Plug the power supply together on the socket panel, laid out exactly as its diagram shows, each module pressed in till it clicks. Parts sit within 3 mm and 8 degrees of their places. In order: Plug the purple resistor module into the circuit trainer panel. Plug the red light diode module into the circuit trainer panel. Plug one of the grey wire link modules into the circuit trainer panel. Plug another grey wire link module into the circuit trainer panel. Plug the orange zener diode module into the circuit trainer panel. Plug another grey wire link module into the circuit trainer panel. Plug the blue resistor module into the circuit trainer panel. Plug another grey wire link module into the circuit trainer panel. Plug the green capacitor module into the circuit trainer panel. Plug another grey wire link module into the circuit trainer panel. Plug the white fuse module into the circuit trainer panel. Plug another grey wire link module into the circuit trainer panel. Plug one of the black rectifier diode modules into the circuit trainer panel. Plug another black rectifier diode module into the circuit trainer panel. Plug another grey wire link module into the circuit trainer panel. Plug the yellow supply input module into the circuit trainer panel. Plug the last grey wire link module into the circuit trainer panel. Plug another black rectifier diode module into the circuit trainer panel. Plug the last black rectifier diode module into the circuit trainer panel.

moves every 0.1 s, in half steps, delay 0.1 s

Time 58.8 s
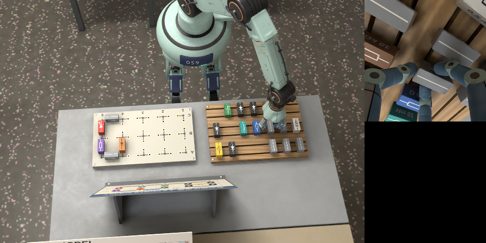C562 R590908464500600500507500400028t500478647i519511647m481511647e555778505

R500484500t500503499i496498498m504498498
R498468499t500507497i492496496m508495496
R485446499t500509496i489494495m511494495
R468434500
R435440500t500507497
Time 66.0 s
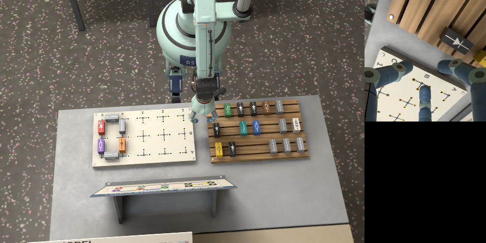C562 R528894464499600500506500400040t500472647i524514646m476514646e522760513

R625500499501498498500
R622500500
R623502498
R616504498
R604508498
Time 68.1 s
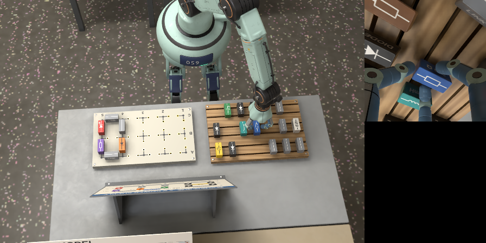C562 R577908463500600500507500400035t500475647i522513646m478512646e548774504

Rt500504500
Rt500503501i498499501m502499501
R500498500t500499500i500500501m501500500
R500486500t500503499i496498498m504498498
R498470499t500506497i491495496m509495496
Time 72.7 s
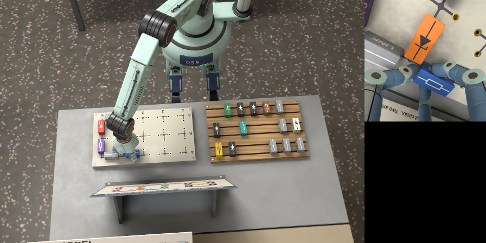C562 R448908431500600499600500507022t500481645i517509644m483508644e482792491

hold
hold
R502514501
R498508499t500513494i482491491m518491491
R498506499t500505498i494497497m506497497
R500504500t500499500i501500500m499500500
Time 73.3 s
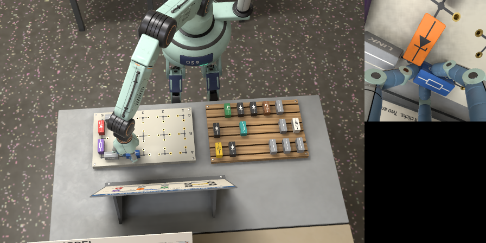C562 R448908431499600499600501507022t500482645i517509645m483509644e482792491

R500504500t500496500i502501500m498501500
R500500500t500496500i503501500m497501500
R500486500m498501500
R504466501
R520450502500502500500t500498501i501502501m499502501
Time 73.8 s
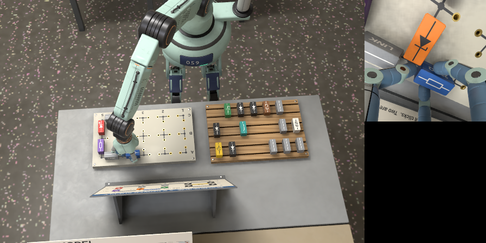C562 R448906431500600500600500507030t500478645i521510645m480510645e483790492

R545442504502506501500t500496501i502502501m498502501
R578452506502516501500t500496501i502503501m497503501
R609470508500528500500t500497501i502502501m497502501
R620488512501538498500m498502501
R627496512501544498500
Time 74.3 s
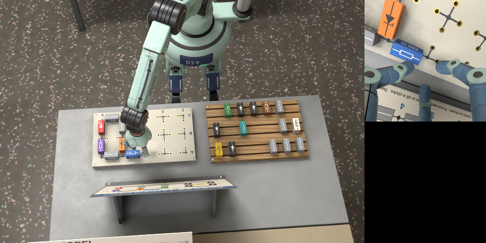C562 R468895433499600499600501491037t500473646i523513646m477513646e496777496

R627498512503546499500
R627500512502546501500
R627500512500546500500
R627500512501546498500
R625500511501546498500
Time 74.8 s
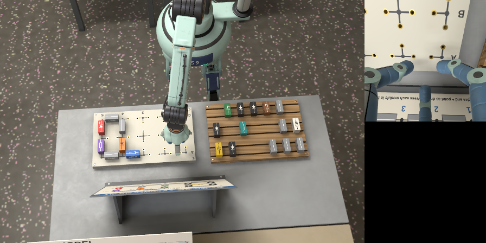C562 R503894435499600500587501450038t500473646i523513646m477514646e512772498

R623500511500546500500
R627500510500546500500
R625500511501546498500
R625500511501546498500
R625500511501546498500
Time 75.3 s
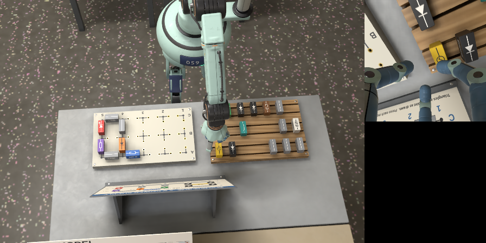C562 R537894438499600500558500418038t500473646i523513646m477514646e528772500

R627500512501546498500
R627502512500546500500
R621502510500544500500
R621502510499540497500
R608508510499530497500
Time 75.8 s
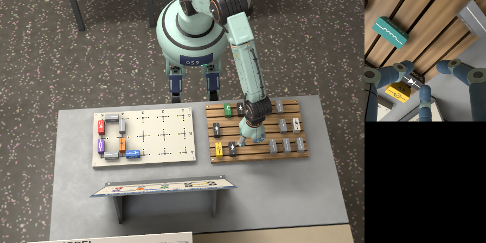C562 R572895441499600500519500402038t500473646i523513646m477514646e544777500

R594514508501518498500
R566520505501508498500
R541524503
R522524503
R508518501
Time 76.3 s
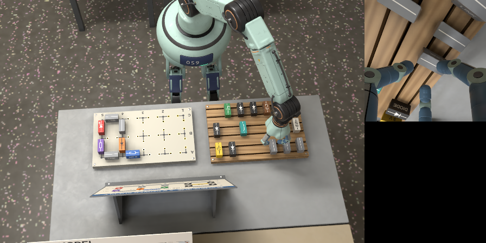C562 R591899442500600500507500400038t500473646i523513646m477514646e553784499

R502510501
hold
hold
R498510499
R498518499500502500500
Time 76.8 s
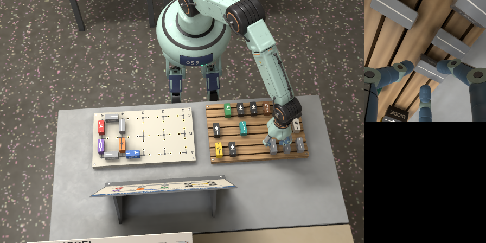C562 R592901442500600500507500400038t500473646i523513646m477514646e554785498

R498524499
R500526500t500506500i496498500m505497500
R500524500t500510500m508495500
R500516500t500505500i496498500m504498500
R500508500t500505500i496498500m504497500
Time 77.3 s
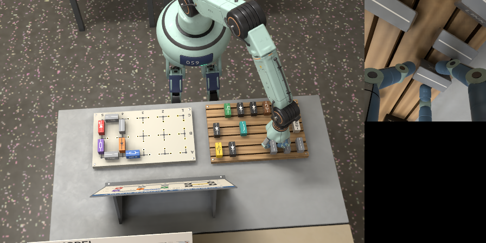C562 R592908442500600500506500400028t500479647i521512647m481511647e555788496

Rt500499500i496498500m500500499
Rt500502499i499500499m502499499
R500500500t500505498i495497498m506497498
R500486500t500509497i491495496m510495496
R498468499t500509496i489494495m512494495
R487446502
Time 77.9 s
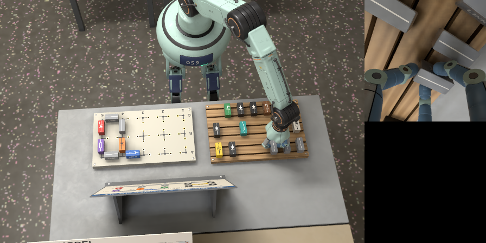C562 R592907442500600500506500400024t500481646i519510646m482510646e554787497

R471434505500496500500
R437438511500486500500t500505498i489496495m512495495
R405452520500476500500t500504498i489497495
R388474522500466500500
R381492522502460501500i489498495
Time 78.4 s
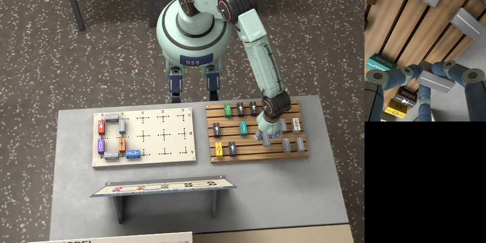C562 R575891446501600499520499402021t500484645i518509646m483509646e541771504

R381500524501460503500
R378500525499458502500
R378500525500458500500
R381500524502458501500
R379500524501458503500
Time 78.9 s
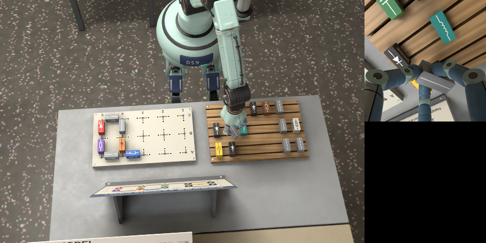C562 R546891452501600499552499415021t500484645i518509645m483509646e529764508

R381500524499458502500t500504499i489498496m513496494
R379500524499456502500
R379500524499456502500i488498496
R379500524502458501500
R379500524502458501500
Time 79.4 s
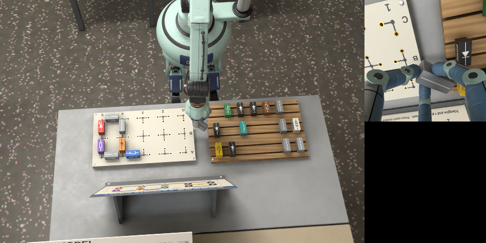C562 R512891459501600499582499443021t500484645i518509646m483509646e515760513

R379500522499458502500
R381502522499458502500m512496494
R379502524499458502500i487498495
R377500523499458502500t500503499m513496494
R379500522499460502500
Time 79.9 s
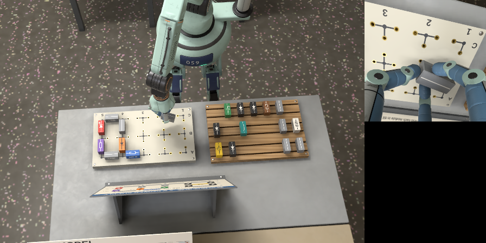C562 R479891466501600500598499479021t500484645i518510646m483509646e501760514

R382506520501464503500
R395516518501474503500
R415526516499484502500m513497495
R442530511
R467530504t500502499
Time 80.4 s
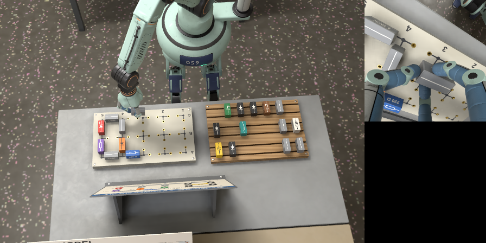C562 R449895473501600500600499507022t500484646i518510646m483510646e485766513

R485526501i487498495m514496494
R496520501
R500510500
Rm513497494
hold
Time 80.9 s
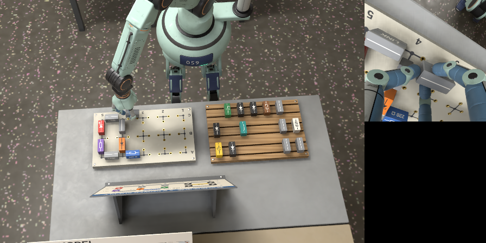C562 R446900473500600500600500507022t500484645i518510646m483510646e482768511

hold
R496502499501498496500t500508496i480495490m522492488
R494506498500498494500t500516492i472490483m530488481
R496510499t500516492i471489482m531487480
R500512500i471489482
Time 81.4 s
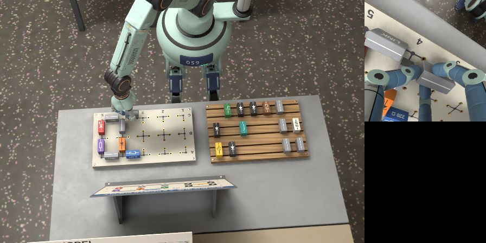C562 R445901473502600500600498508020t500485645i517510645m483509646e481769511

R500514500m531487479
R500514500i470489481
R500516500t500513492
R500516500
R502520501
